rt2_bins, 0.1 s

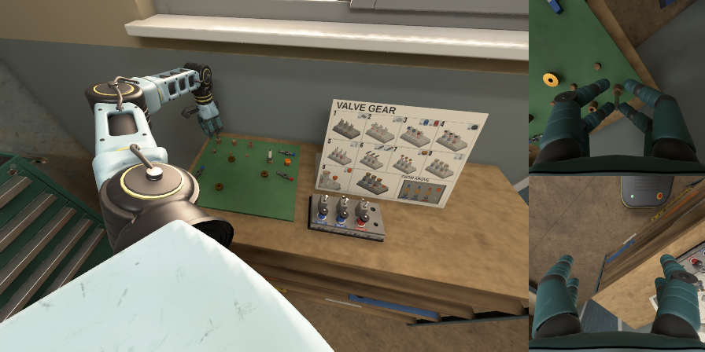R 376 -262 305, 0 0 -100, 0 100 0, 112, tips 19 -66 131, 19 66 131, -19 66 131, -19 -66 131. L 339 689 79, 0 -1 -100, -3 100 -1, 18, tips 19 17 131, 19 -17 131, -19 -11 129, -19 11 128. Base. Head 51 50. Camera 101 61 565, 40 50 -77, 78 -63 0

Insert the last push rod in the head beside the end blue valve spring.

0 128 128 128 128 128 128 0 128 128 128 128 128 128 128 128 128 128 128 128 128 128 128 128 128 128 214 128 128 128 128 128 128 128 128 128 128 128 128 128 128 128 128 128
